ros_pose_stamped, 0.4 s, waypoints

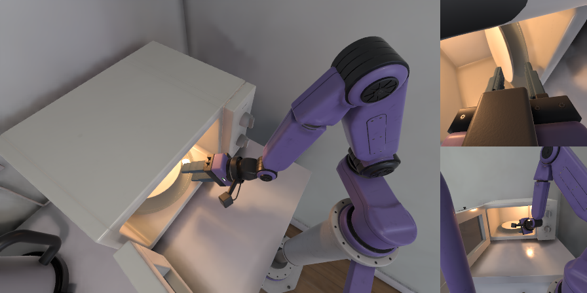R 457 125 996, 82 35 -46, -41 -19 -89, 40. Camera 263 300 1515, 28 -47 -83, -84 -55 3
pose: {position: {x: 0.4574, y: 0.1252, z: 0.9957}, orientation: {x: -0.715, y: 0.466, z: -0.291, w: 0.433}}
gripper: {position: 0.0400}

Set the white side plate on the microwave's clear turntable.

pose: {position: {x: 0.4053, y: 0.1091, z: 1.0264}, orientation: {x: -0.710, y: 0.473, z: -0.296, w: 0.429}}
gripper: {position: 0.0940}
